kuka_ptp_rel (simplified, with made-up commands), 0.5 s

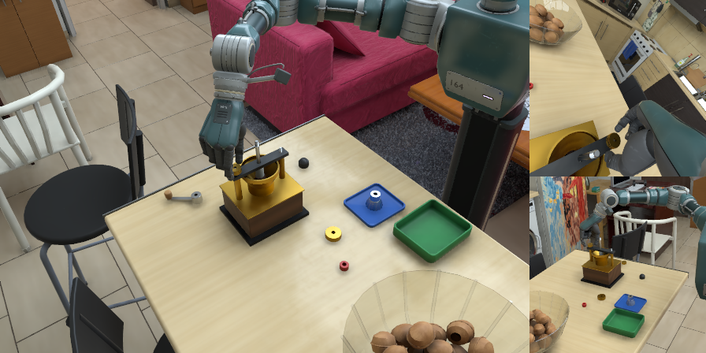R joints 101 54 -94 90 93 -59 5, 623 -191 171, -1 0 -100, 85 53 -1, 21, tips 15 22 124, 15 72 126, 7 43 74, -10 40 65, -21 39 59. Torso joints 671. Camera 1013 424 796, -45 -59 -67, -76 65 -7

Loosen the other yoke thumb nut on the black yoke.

PTP_REL {A1 0.22, A2 -7.85, A3 -0.99, A4 6.44, A5 -27.93, A6 -24.71, A7 66.10}
GRIP(13.4)
SET_thumb({thumb_x 0.1, thumb_y 5.9, thumb_z -1.0})
SET_index({index_x 0.0, index_y -7.7, index_z -2.0})
SET_middle({middle_x 0.0, middle_y -0.1, middle_z -1.2})
SET_ring({ring_x 0.0, ring_y 1.0, ring_z -0.3})
SET_little({little_x -0.2, little_y 0.0, little_z -1.1})
SET_torso({t1 7.6})
